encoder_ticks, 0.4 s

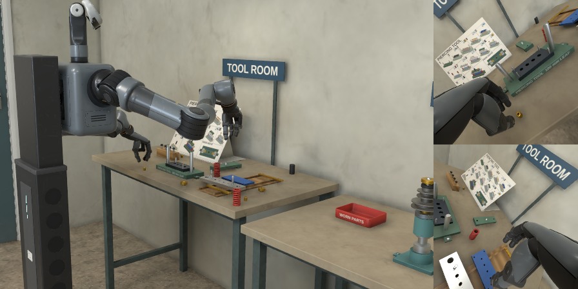R joints 33 62 -29 116 60 -67 20, 595 -209 1017, 1 0 -100, 88 47 1, 69, tips 17 4 124, 27 89 125, 6 89 125, -13 40 66. L joints -12 51 -30 133 4 -64 53, 440 223 856, 5 -1 -100, -100 0 -5, 19, tips 17 -29 123, 25 -64 125, 6 -64 124, -13 -40 67. Torso joints 686. Base. Camera -741 -1735 1393, 63 75 -20, 77 -64 1
2421,2758,1713,3366,2731,1283,2277,69,17,4,124,27,89,125,6,89,125,-13,40,66,1911,2625,1705,3557,2090,1322,2650,19,17,-29,123,25,-64,125,6,-64,124,-13,-40,67,686,0,0,2048

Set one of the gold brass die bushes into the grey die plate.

2421,2758,1713,3367,2731,1282,2278,68,17,4,124,27,89,125,6,89,125,-13,40,66,1918,2581,1660,3498,2024,1350,2666,17,17,-31,123,25,-62,125,6,-62,124,-13,-40,67,686,0,0,2048
